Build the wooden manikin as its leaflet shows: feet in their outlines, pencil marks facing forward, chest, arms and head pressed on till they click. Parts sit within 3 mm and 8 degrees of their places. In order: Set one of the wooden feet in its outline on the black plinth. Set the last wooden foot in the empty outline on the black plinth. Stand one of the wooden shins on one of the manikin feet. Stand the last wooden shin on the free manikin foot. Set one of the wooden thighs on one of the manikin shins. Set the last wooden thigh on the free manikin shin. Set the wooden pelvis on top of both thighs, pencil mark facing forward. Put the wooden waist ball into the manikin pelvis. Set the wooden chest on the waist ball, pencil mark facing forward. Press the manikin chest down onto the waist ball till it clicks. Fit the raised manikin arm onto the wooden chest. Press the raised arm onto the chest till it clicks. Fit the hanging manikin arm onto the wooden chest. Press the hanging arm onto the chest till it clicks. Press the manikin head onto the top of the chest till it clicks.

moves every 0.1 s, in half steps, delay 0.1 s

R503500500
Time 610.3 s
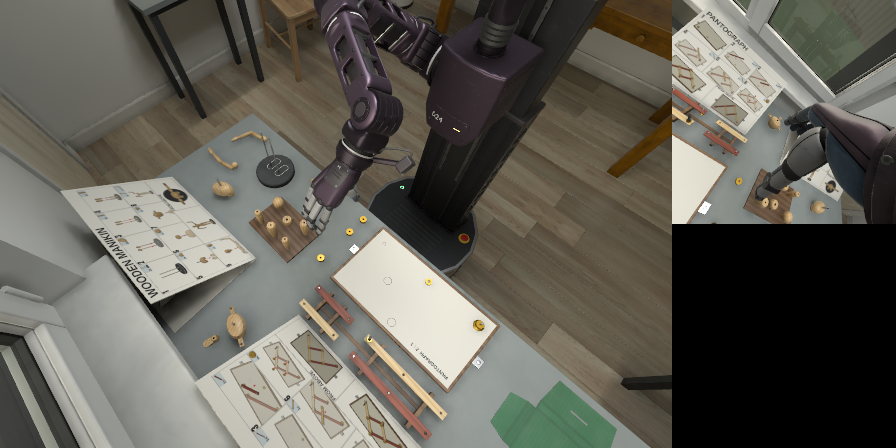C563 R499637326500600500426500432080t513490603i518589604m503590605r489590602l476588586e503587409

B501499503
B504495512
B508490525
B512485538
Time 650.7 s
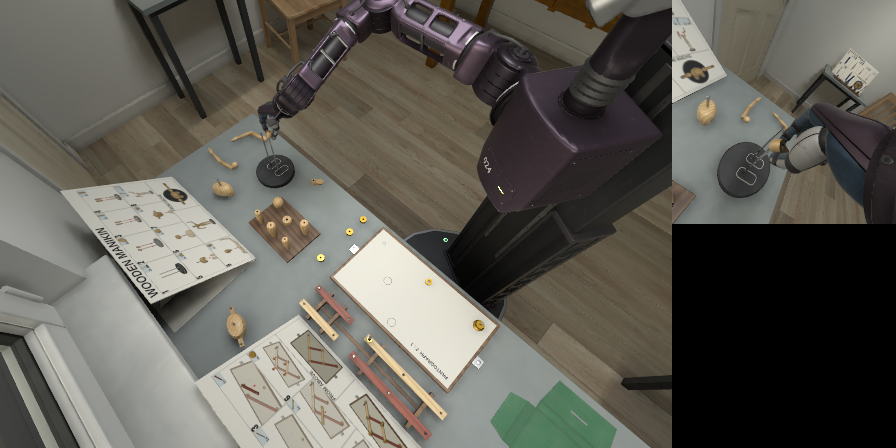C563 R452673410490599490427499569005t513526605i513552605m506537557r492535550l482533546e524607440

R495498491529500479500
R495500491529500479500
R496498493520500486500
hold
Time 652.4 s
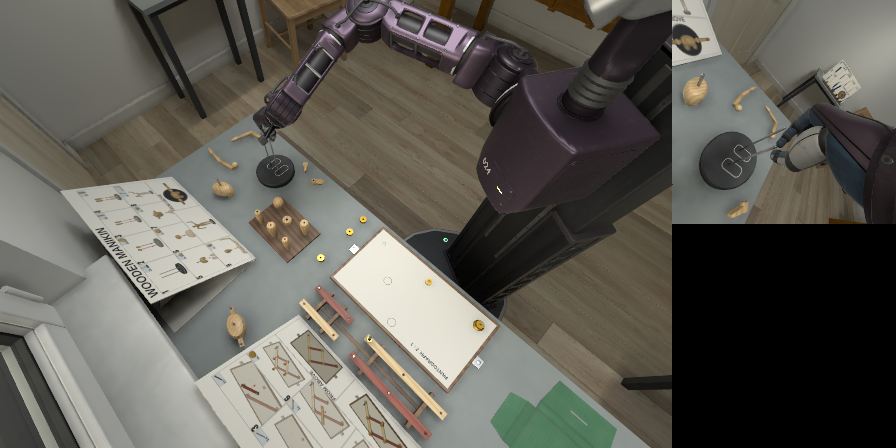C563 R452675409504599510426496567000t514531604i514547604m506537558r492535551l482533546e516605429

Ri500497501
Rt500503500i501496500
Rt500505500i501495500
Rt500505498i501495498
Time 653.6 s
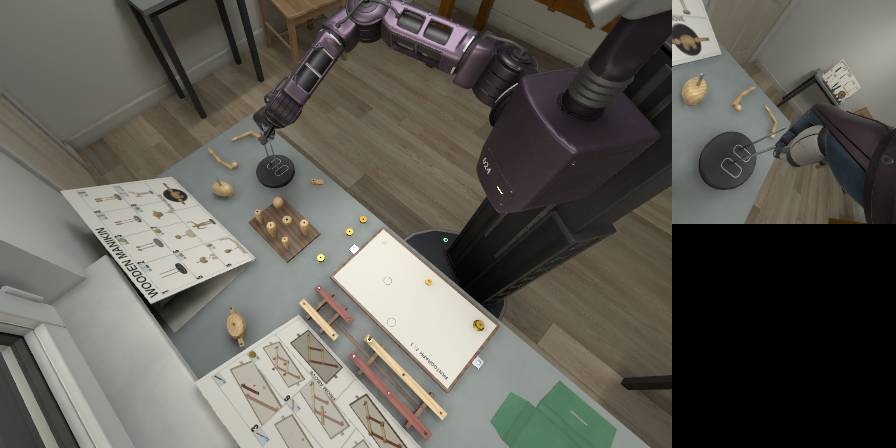C563 R452674409504599510426496567000t512535604i514544606m506537558r492535551l483533547e516605429

R508468509496486495500t501487500i499512500m500500504r500499503
R515488521494474492500t501485500i499514500m500500504r500499504
R520512530490466490500l500500501
R519524533488462489500l500500501
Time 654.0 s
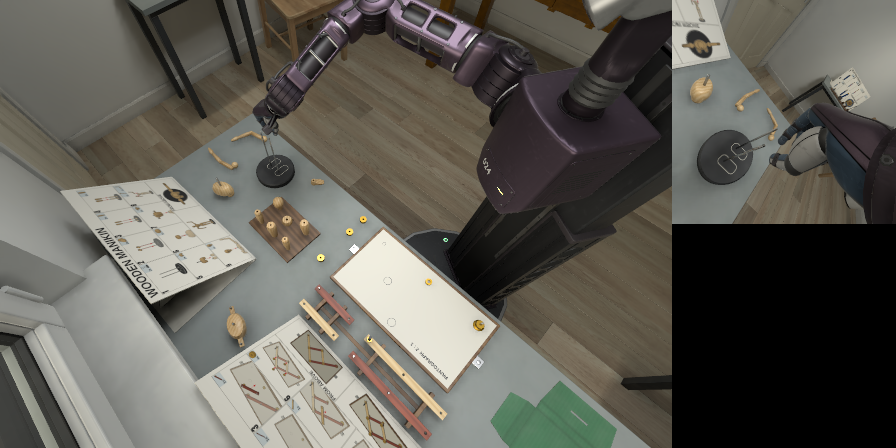C563 R453671412507599508418501558010t513523604i513556606m506537562r492534554l482533548e519603433

R521526532490460488500l500500501
R520526530491460489500l500500501e535528543
R518524532491462489500l500500501e533524537
R518526532488462489500
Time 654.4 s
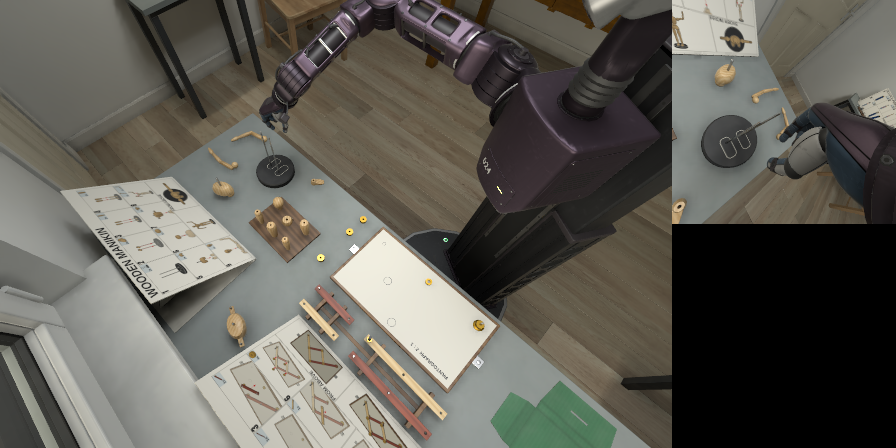C563 R457677418513599504406511533015t513520604i513559606m506537562r492534555l482533549e527607443

R518526532488462489500
R520528530488460489500
R518526529491460489500
R517526530491460489500
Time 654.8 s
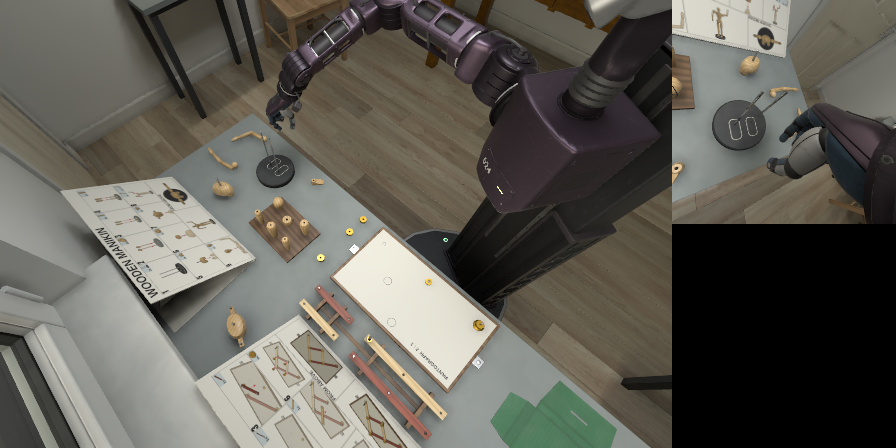C563 R461682425521598500402521506015t513519604i513559606m506537562r492534555l482533549e532610448

R518526532490462490500
R521528532491460495500
R522528534493460501500
R525530537494460508500
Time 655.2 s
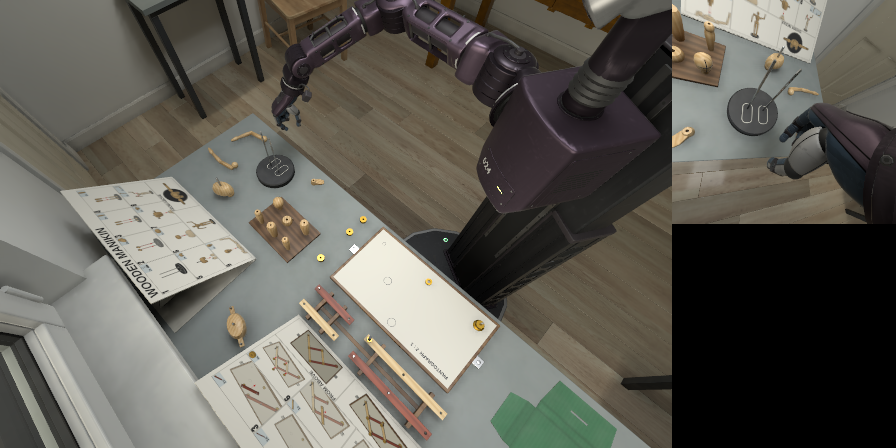C563 R465688432525597501406525476015t513519604i513559606m506537562r492534555l482533549e536615451

R525532537493460511500
R528532537493460511500
R526532535494460512500
R526530535494464518500
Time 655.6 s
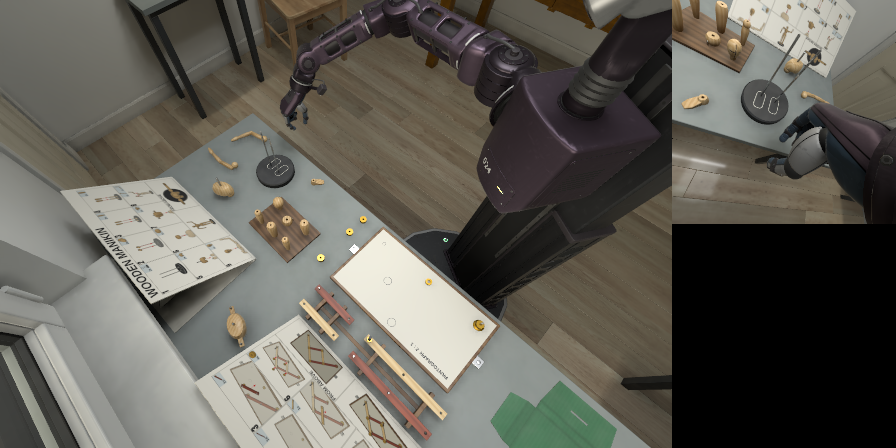C563 R469694439519598502413518453015t513519604i513559606m506537562r492534555l482533549e539618454

R525528534493468523500
R525528534493470526500
R519522526495478522500
R510510512499488514500
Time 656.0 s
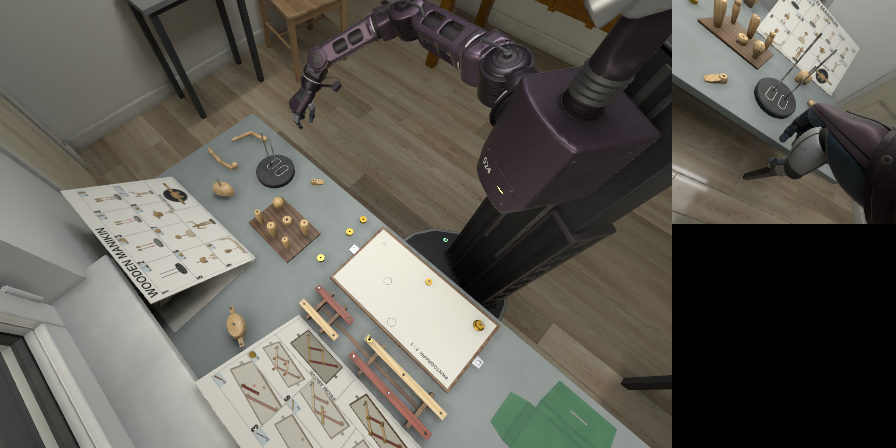C563 R473701446502600499425501434015t513519604i513559606m506537562r492534555l482533549e545624457

R504502502501496504500
hold
R500498497
B499500500
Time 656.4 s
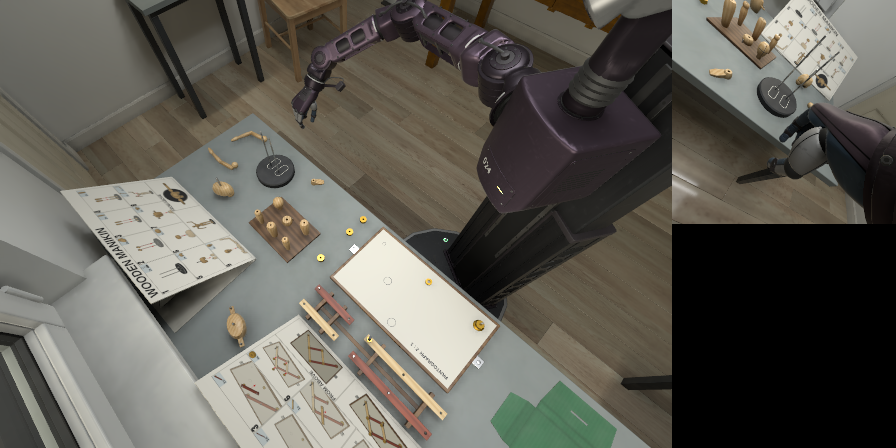C563 R474701447500600500426500433015t513519604i513559606m506537562r492534555l482533549e546624457

B492497502
B480492506
B473488508
B476490507
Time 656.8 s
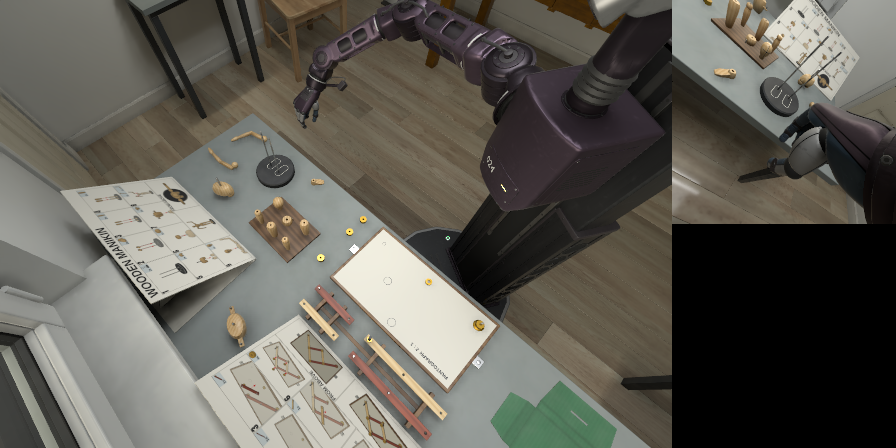C563 R476701448501600500427500432015t513519604i513559606m506537562r492534555l482533549e548624459

hold
B497499501
B500500500
B498499501
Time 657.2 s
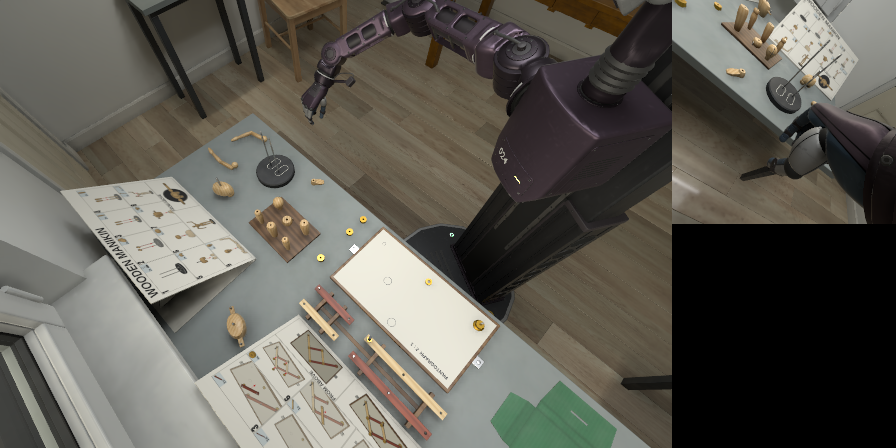C563 R480701450500600500428500431015t513519604i513559606m506537562r492534555l482533549e552624462

B497498501
B495498501
B494498502
B494498502
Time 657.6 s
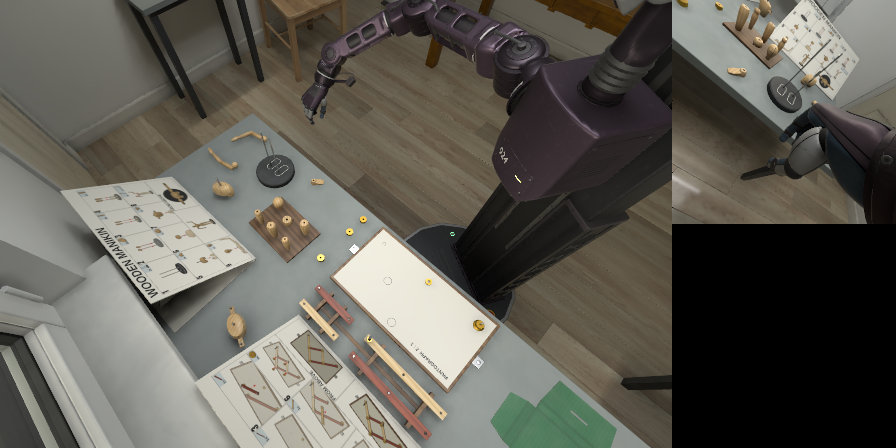C563 R482701451500600500428500431015t513519604i513559606m506537562r492534555l482533549e554624463

B494497502
B493497502
B491497503
B491496503
